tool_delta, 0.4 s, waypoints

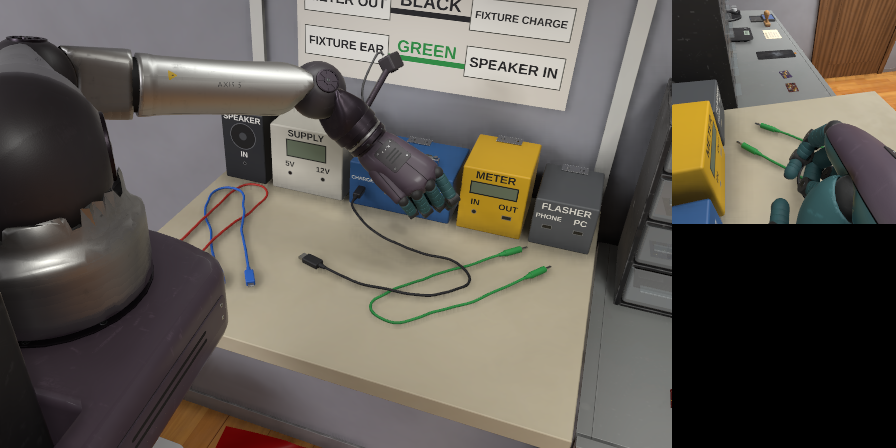R 150 499 817, 45 83 33, 60 -1 -80, 10, tips 18 29 106, 17 65 108, 6 43 74, -10 40 66, -22 39 59. Base. Camera 579, 1 55 83, 100 -1 0

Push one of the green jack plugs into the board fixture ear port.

R521574562488482523499t501499500i500500500m500500500r500500500l500500500 B500499500
